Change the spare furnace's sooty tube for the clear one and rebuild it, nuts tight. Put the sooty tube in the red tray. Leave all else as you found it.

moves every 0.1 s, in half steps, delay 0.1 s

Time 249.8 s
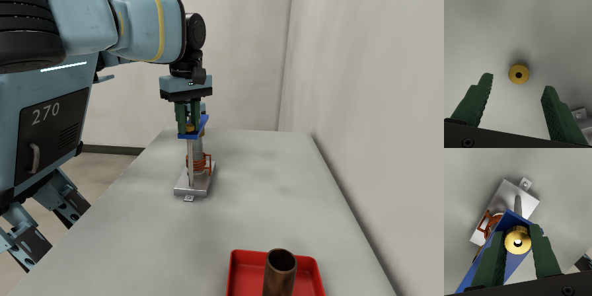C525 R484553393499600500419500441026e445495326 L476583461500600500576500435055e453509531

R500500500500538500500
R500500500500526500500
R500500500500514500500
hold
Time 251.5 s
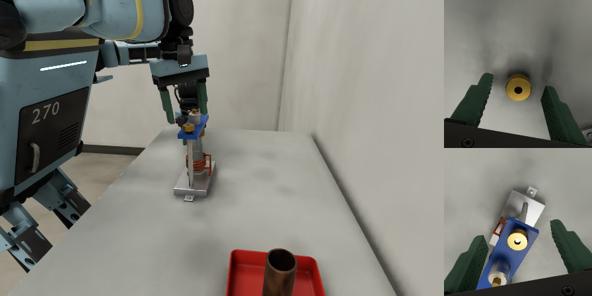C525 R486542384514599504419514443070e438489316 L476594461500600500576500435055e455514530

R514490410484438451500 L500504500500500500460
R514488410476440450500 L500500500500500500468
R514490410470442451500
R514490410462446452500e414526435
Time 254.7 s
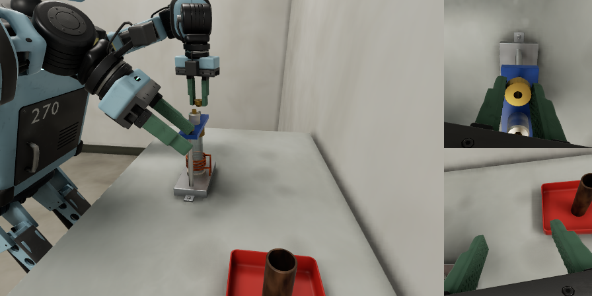C525 R492537344574567506508500400070e401503282 L488544426500600500595500470026e462489498

hold
L500500500
hold
L502502502500494500500
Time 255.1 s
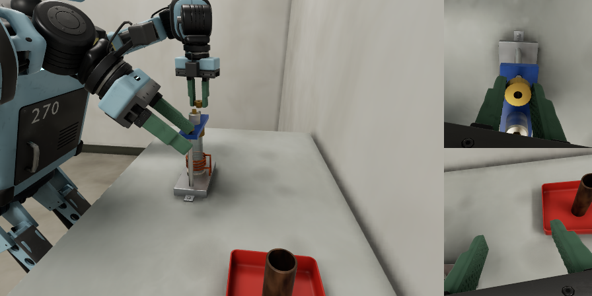C525 R492537344574567506508500400070e401503282 L488545426500600500596500471026e463489498

L502506502500488500500
L500512500500484500500
L500516498500484498500
L500518498500488498500
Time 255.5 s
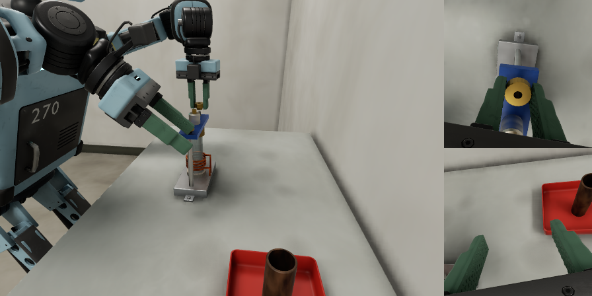C525 R492537344574567506508500400070e401503282 L488547426500600500598501480026e463489498

L500518500
L500516502
R500500500 L500512502
hold
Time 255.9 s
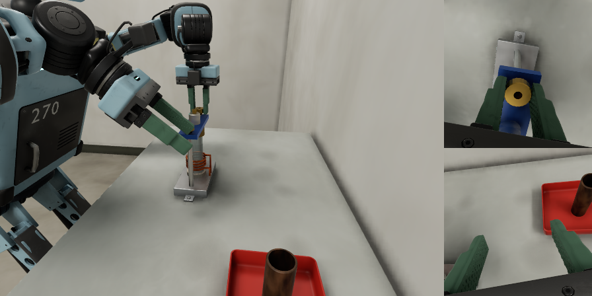C525 R492537344574567506508500400070e401503282 L488550425500600500599500484026e463491498

hold
hold
L500506502500546502500
L500506502500592502500
L500506502502610502500
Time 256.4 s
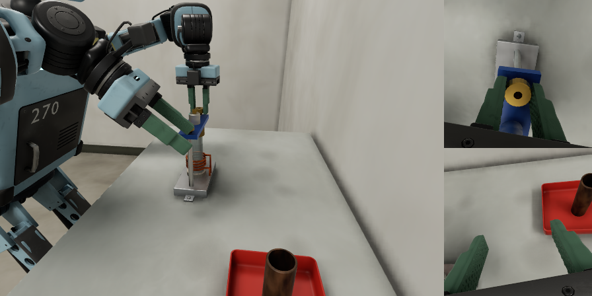C525 R491537344574567506508500400070e401503282 L488550426500600500596500471026e463491498

L500506502502612502500e506514499
L500506502502614504500
L500506502502612504500
L500506502502612504500
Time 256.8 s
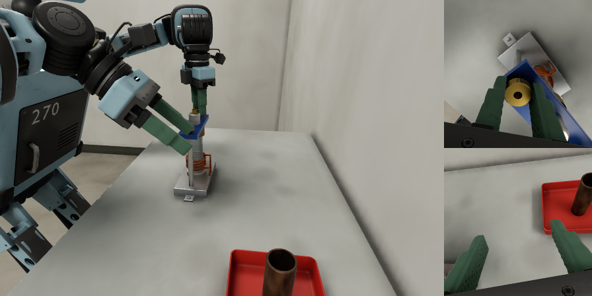C525 R491537344574567506508500400070e401503282 L488550426501600500544500410026e464495499

L500506502502612502500
L500506502502612502500e502508500
L500506502504612502500
L500506502504614502500
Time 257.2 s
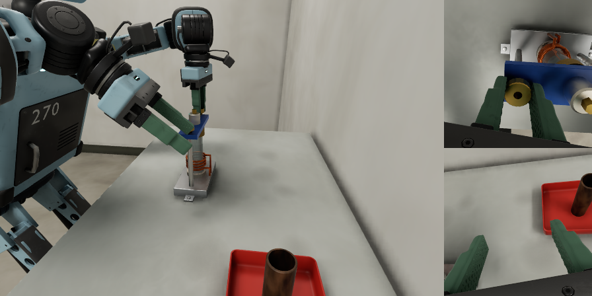C525 R491537344574567506508500400070e401503282 L488550426500600499464499407026e465498499

L500506502504614502500
L500506502502612502500
L500506502502612502500
L500506502502612502500
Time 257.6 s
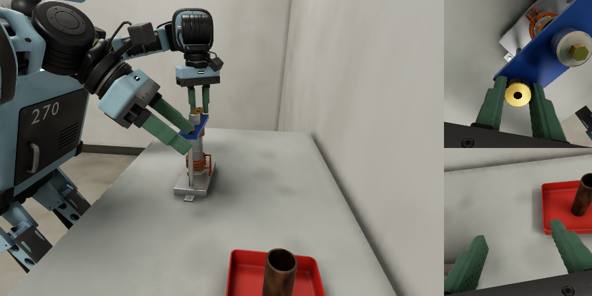C525 R491537344574567506508500400070e401503282 L488550426500600499406500465026e466501499

L500506502502612502500e502510500
L500506500502612502500
L500506500502612502500
L500506500502612502500
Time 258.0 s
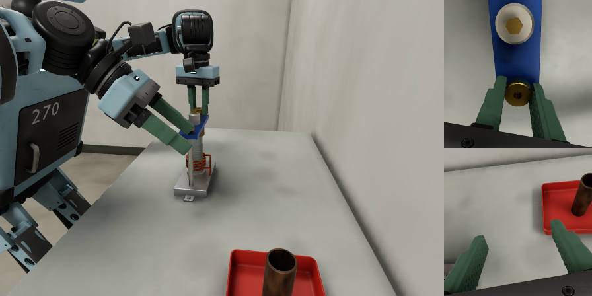C525 R491537344574567506508500400070e401503282 L488550426501600499411501545026e466503499

L500506500502612502500
L500506500502614502500e502506498
L500506500502614502500
L500506500504612502500
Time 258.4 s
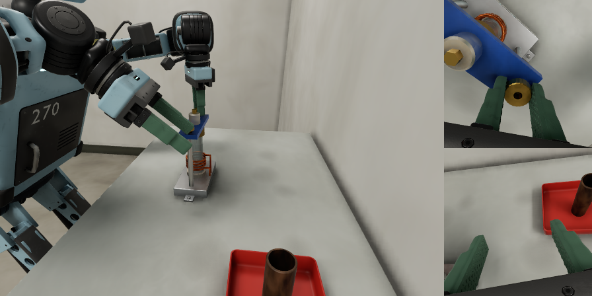C525 R491537344574567506508500400070e401503282 L488550426501600499474501596026e466505499

L500506500504612502500
L500506500502612504500
L500504500502604504500
L500504500502566502500
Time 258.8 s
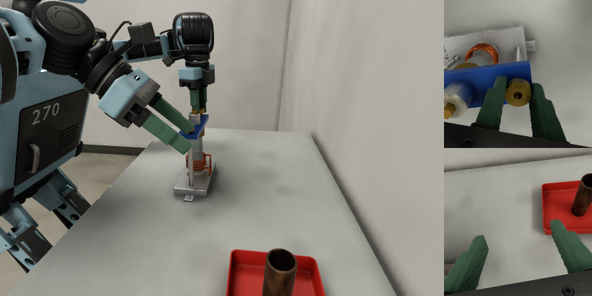C525 R491537344574567506508500400070e401503282 L488550426500600499554501584026e467507499

L500504498502526500500
hold
hold
L500506500502500500512
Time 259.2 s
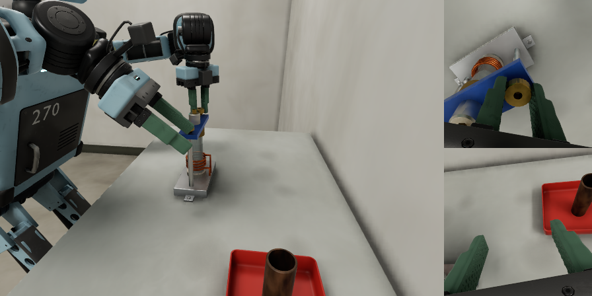C525 R492537344574567506508500400070e401503282 L488550426500600499576501565026e467508499

hold
hold
L500498498
L500498500500494500500e498492502
